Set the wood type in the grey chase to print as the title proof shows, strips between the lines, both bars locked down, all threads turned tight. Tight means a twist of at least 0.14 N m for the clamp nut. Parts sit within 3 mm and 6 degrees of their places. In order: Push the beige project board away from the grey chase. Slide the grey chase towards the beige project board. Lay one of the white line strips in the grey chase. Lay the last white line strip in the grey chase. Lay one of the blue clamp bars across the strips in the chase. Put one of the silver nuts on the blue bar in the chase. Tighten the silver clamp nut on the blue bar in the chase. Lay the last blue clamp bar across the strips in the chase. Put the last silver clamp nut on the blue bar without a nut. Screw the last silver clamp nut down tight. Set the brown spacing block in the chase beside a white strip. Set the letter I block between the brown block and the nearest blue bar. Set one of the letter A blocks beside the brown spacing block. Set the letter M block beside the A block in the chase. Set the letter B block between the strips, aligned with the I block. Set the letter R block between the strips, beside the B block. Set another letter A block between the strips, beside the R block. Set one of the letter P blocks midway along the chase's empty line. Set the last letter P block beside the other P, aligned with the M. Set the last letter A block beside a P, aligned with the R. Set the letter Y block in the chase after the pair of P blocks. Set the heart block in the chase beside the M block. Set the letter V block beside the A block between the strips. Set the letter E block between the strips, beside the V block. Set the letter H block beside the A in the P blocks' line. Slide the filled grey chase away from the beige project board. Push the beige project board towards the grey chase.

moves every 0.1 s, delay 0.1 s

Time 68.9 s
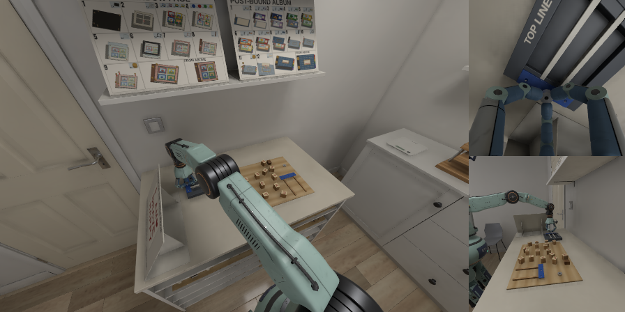C541 R439670391500600500545500411015t500484632i514507632m487507632e493583327

R500503500
R500503500
Ri494496496m504496497
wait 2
R500502500499525500500t500506496i492495494m507494495
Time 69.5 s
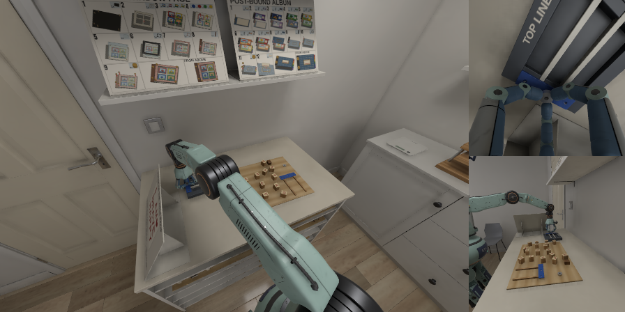C541 R439671391500600500545500411015t500484632i514507631m487507632e493583328

R500503500499550500500t500507496i491494494m508494494
R500503500500558500500
R500502500500559500500
R500502500499559500500
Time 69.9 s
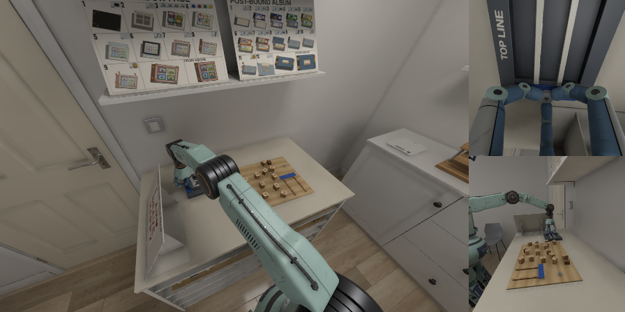C541 R439671391500600500488500401015t500484632i514507631m487507632e493583328

R500502500499558500500
R500502501499559500500
R500502501499560500500
R500502501499560500500
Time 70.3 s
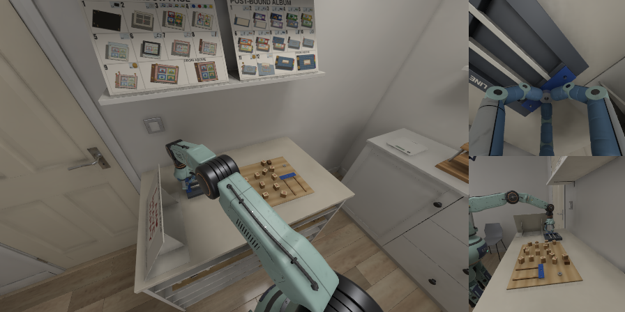C541 R439671391500600500415500447015t500484632i514507631m487507632e493583328

R500502501499558500500
R500502501499559500500
R500502501499559500500
R500502501499560499500
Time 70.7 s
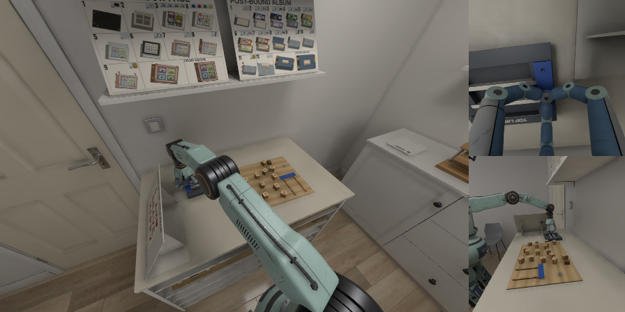C541 R439671391500600500406500533015t500484632i514507631m487507631e493584328

R500502501499559499500
R500502501500559500500
R500502501500559500500
R500502501500559500500
